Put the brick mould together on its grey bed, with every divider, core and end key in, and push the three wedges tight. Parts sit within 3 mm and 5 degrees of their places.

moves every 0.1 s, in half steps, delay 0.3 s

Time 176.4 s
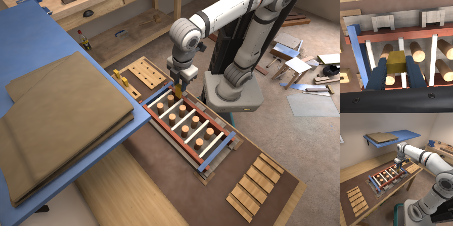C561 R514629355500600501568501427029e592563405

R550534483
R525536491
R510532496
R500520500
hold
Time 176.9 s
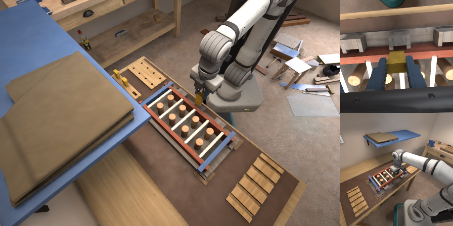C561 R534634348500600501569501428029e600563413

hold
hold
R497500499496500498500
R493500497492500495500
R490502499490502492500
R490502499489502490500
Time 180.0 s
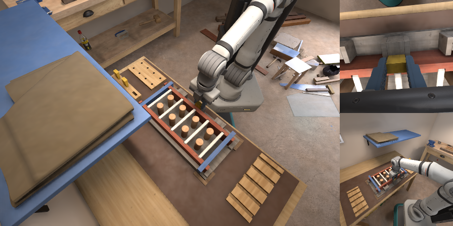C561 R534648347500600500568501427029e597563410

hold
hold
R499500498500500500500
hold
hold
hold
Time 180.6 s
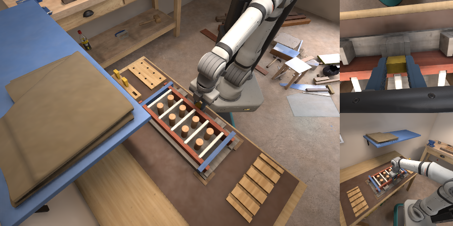C561 R534650347499600500568501427029e597563409

hold
R500500500
hold
hold
R500500500500500500515
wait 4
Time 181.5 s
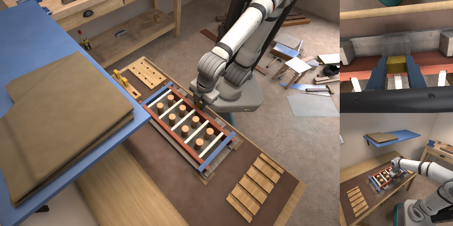C561 R534650347499600500568501427029e597563409

hold
hold
R500488500
R497468499500498500500
R479456508
R451458523
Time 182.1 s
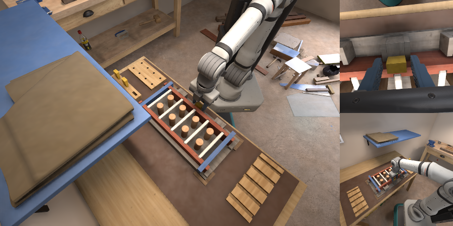C561 R534650347499600500568501427044e597563409

R421472535
R403484544
R393494548
R390498550
R390502550
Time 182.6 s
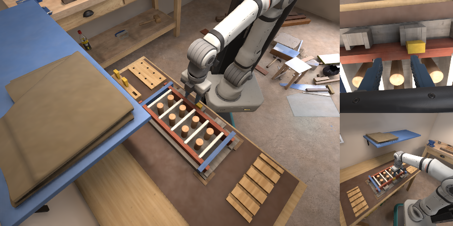C561 R523641352500600500569500427044e596563408

R390504550
R390506550
R390508550
R391510549
R391510549
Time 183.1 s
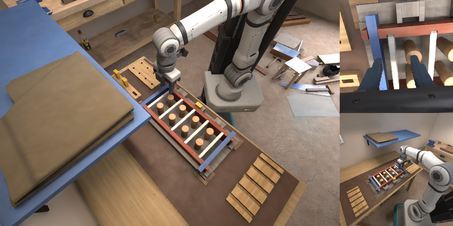C561 R495640364500600500569499427044e581564401

R391512549
R391514549
R393516548
R394518545
R409524540
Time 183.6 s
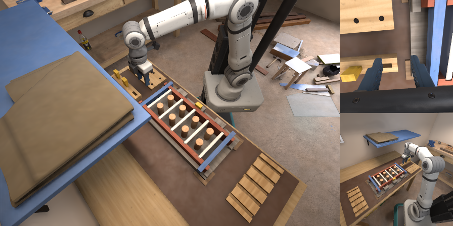C561 R471642376500600500569499427044e560570398

R429532530
R458536519
R481536507
R497526502
R500512500
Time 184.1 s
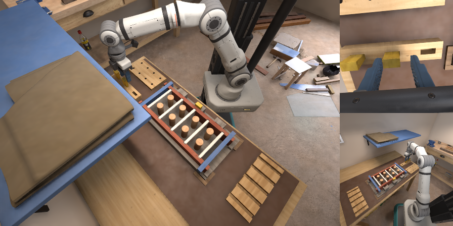C561 R446649387500600500569499427044e539581399

hold
hold
R502500499500500500460
R502500499500500500460
R500500500500500500460
R500500500500500500460
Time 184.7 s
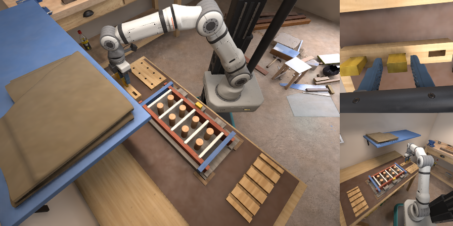C561 R444653388500600500569500427044e536582400

hold
hold
hold
R500486500
R500464500
R512446497
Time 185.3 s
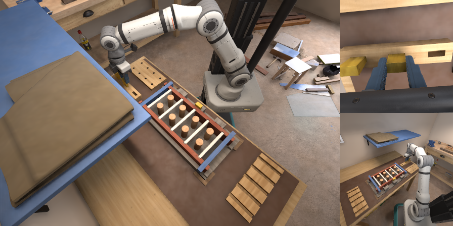C561 R444653388500600500569500427029e536582400

R530438491
R558444483
R581454478
R595464474
R601468473
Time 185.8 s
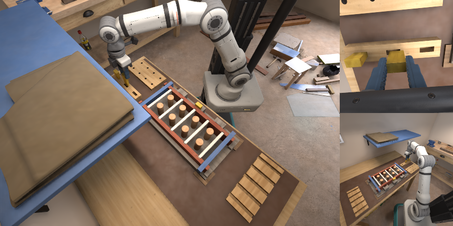C561 R448643387499600500569500427029e539580400

R602474471
R603478473
R602480471
R602482471
R604486470
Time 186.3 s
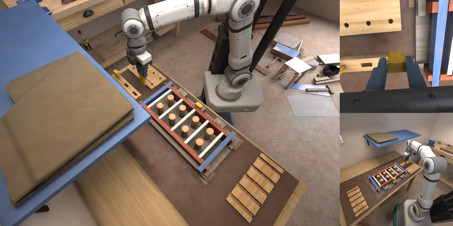C561 R472634380499600500569501427029e561569400

R605490472
R601496473
R595502474
R580512476
R564524481
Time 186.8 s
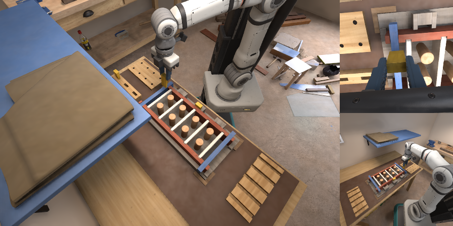C561 R499631373499600500569501427029e584564404

R540532489
R517532494
R503522498
hold
R498502501
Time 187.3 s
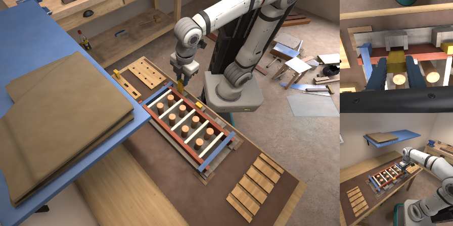C561 R515636368499600500569500427029e598563409

hold
hold
hold
R500500500499502498500
R498500501494502494500
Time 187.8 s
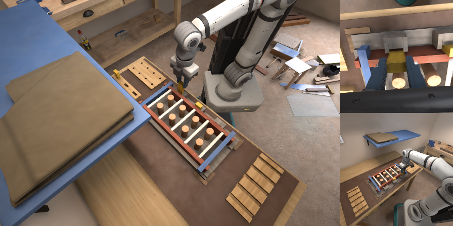C561 R515638368500600500569500427029e598563408

R494502501490500492500
R492502503488498489500
R492506503489500490500
R493508504491500489500
R495508503492500491500
R495506503494500494500
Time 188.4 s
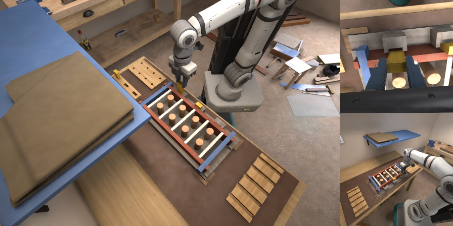C561 R514638368505600494568492427029e596563407

R495506503496500498500
R497506502501500502500
R499508498506500506500
R502506496508500509500
R504506495509500511500
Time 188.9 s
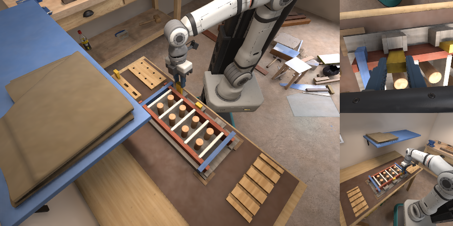C561 R513640369511599488567483428029e592563406

R504508495509500511500
R504508495509500511500
R504506495508500509500
R502508496506502506500
R502510499
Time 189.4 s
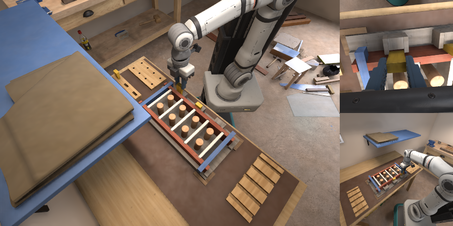C561 R513642368506600494568491428029e594563407

R502512499501500502500
R502512499
R502512499503500501500
R500512500
R500512500
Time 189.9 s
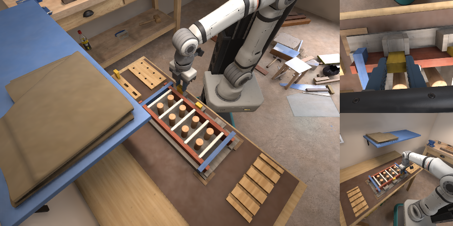C561 R514644368500600499568499427029e596563408

R500512500
R500512500
R500512500
R500512500
R500514500
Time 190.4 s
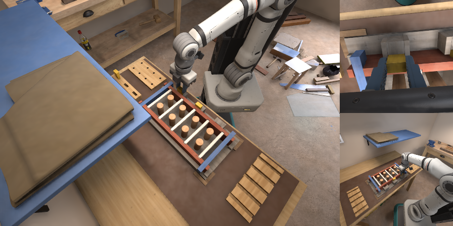C561 R514647368500600500568500427029e595563407

R500514500
hold
hold
R499500498500500500500
hold
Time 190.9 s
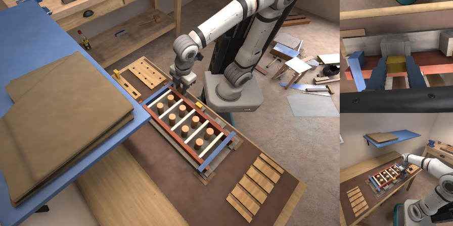C561 R514649368500600500569500427029e594563407

hold
hold
R500500500
hold
hold
hold
hold
R500500500500500500515
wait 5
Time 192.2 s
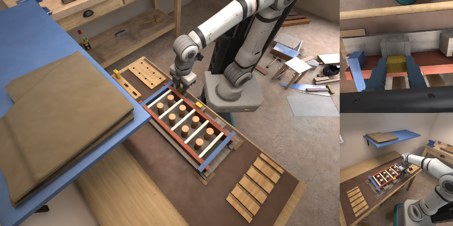C561 R514649368500600500569500427033e594563407

R500490500
R500474500
R487462506
R463460516
R433468528
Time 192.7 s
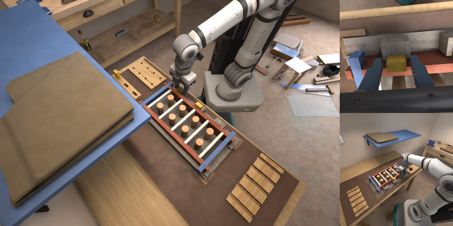C561 R514648368500600500569500427044e595563407

R412480536
R401492541
R396498541
R396502541
R397504543
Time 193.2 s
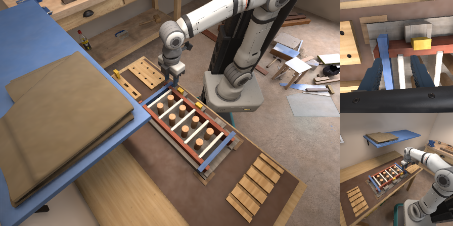C561 R500640374500600500569500427044e588563405

R397506543501502502500
R396506541
R396508541
R397510543
R399512542
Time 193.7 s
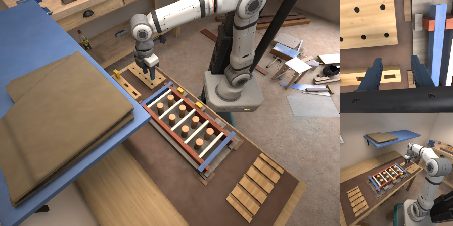C561 R474641384500600500568499427044e567567402

R398514540
R399516539503500501500
R404518539
R420524534
R440532525
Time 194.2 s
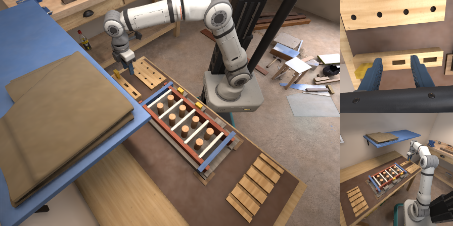C561 R448644395500600500568500427044e543578402

R465534515
R484534505
R496524500
R500514500
hold
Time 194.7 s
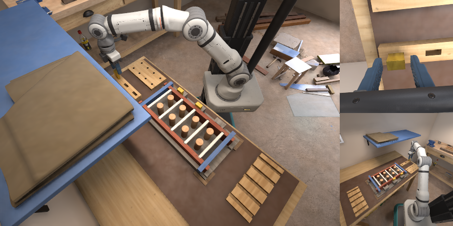C561 R432651402500600501568500427044e525591405

hold
R500498500
hold
R500498500500500500460
R500500500500500500460
R500500500500500500460
R500500500500500500465
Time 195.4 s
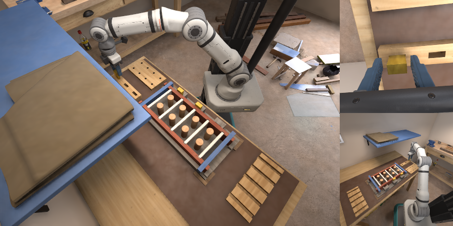C561 R432653402500600501568501427044e525591405

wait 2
R500496500
R500474500
R503452498
R522436486
R547434473
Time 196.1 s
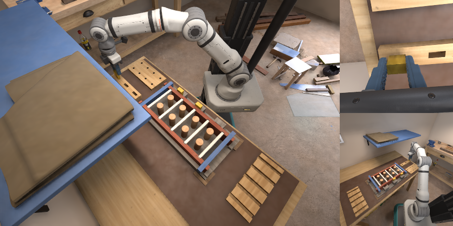C561 R432653402500600501568501427029e525591405

R572442457
R588456448
R598468441499500498500
R601472439
R602478441
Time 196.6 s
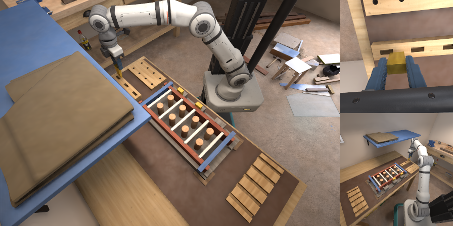C561 R440639397500600501568501427029e533584403

R599482440
R599482440
R601484439
R601486439
R601488439499498498500
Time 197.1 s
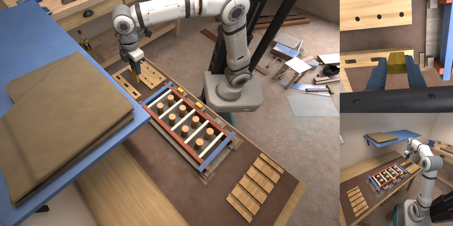C561 R465633382500600501568501427029e557571400

R601488439
R603490438
R603492438
R603494438
R600494438
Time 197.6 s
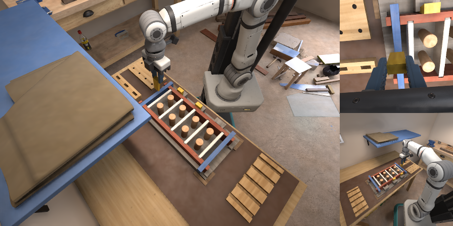C561 R488630368500600501569501427029e577565400

R600496438
R600498438498500497500
R603500438
R603502438
R602506437
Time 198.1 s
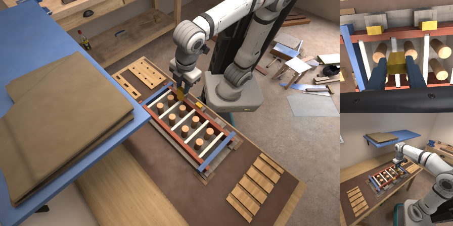C561 R517628351500600501569501427029e592563405

R598510439
R593516442
R580524450
R560530460
R535534476
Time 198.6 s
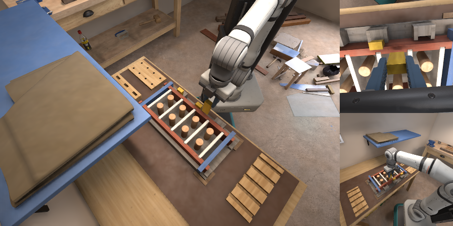C561 R542629335500600501569501427029e597563410

R514532489
R502522496
hold
hold
hold
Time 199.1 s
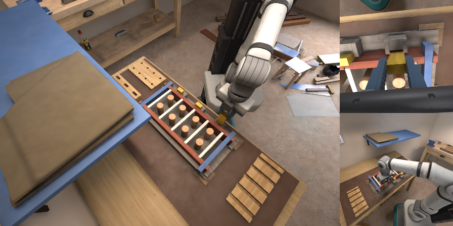C561 R555636327500600501569500427029e596563409

R498500501499500498500
R494502501495500496500
R491504501491500494500
R489504502491500494500
R491504501491500494500
R491506501492500491500
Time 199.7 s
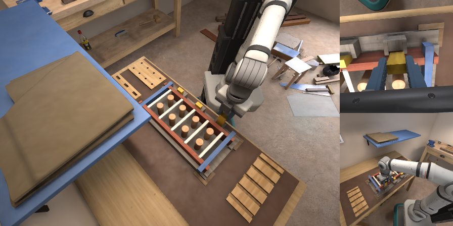C561 R555638327502600499569498427029e596563409

R494508501492500491500
R494508501490500492500
R495506503
R493506504
R496508500502500503500
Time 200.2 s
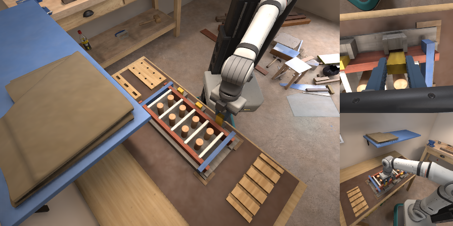C561 R553640327510599492568487428029e596563409

R498508497506500506500
R501508494508500509500
R501508494509500511500
R501508494509500511500
R501508494509500511500
